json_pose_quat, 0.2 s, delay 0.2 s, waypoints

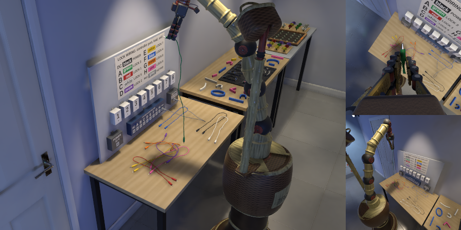R 493 250 811, 19 25 -95, 80 -60 0, 11. Base. Camera -832 1452 1453, 62 -57 -54, -67 -74 1
{"arm": {"position": [0.493, 0.250, 0.811], "rotation": [0.069, -0.883, -0.443, -0.141], "gripper": 0.011}, "base": [0.000, 0.000, 0.000]}

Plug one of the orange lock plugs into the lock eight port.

{"arm": {"position": [0.494, 0.251, 0.811], "rotation": [0.069, -0.883, -0.443, -0.140], "gripper": 0.000}}
